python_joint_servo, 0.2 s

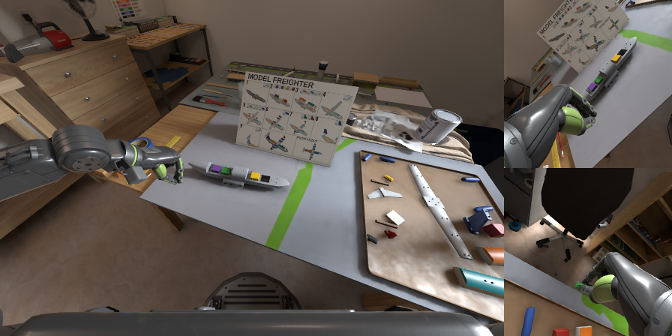R joints 82 86 -81 50 52 -83 78, 277 -828 132, -1 1 -100, -38 -92 0, 0, tips 16 39 124, 17 53 126, 6 45 63, -10 43 56, -22 42 51. L joints 95 77 -94 132 76 -56 28, 394 219 143, 0 -1 -100, -84 54 -1, 0, tips 15 -41 124, 24 -49 125, 6 -50 125, -10 -41 61, -21 -40 55. Torso joints 279. Base. Head 0 49. Camera 98 -3 536, 65 0 -76, 0 -100 0
right.servo_j([1.436, 1.501, -1.413, 0.864, 0.915, -1.444, 1.358])
right.gripper.move(0.000)
right.move_thumb(0.016, 0.039, 0.124)
right.move_index(0.017, 0.053, 0.126)
right.move_middle(0.006, 0.045, 0.063)
right.move_ring(-0.010, 0.043, 0.056)
right.move_little(-0.022, 0.042, 0.051)
left.servo_j([1.664, 1.339, -1.642, 2.309, 1.319, -0.971, 0.485])
left.gripper.move(0.000)
left.move_thumb(0.015, -0.041, 0.124)
left.move_index(0.024, -0.049, 0.125)
left.move_middle(0.006, -0.050, 0.125)
left.move_ring(-0.010, -0.041, 0.061)
left.move_little(-0.021, -0.040, 0.055)
torso.move(0.279)
base.move(0.000, 0.000, 0.000)
head.move(-0.001, 0.860)

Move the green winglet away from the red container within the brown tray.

right.servo_j([1.437, 1.503, -1.412, 0.869, 0.914, -1.446, 1.359])
right.move_thumb(0.018, 0.050, 0.121)
right.move_index(0.018, 0.042, 0.122)
right.move_ring(-0.010, 0.042, 0.056)
left.servo_j([1.664, 1.341, -1.642, 2.309, 1.320, -0.970, 0.483])
left.move_thumb(0.015, -0.044, 0.123)
left.move_index(0.023, -0.047, 0.124)
left.move_middle(0.006, -0.048, 0.124)
left.move_ring(-0.010, -0.042, 0.061)
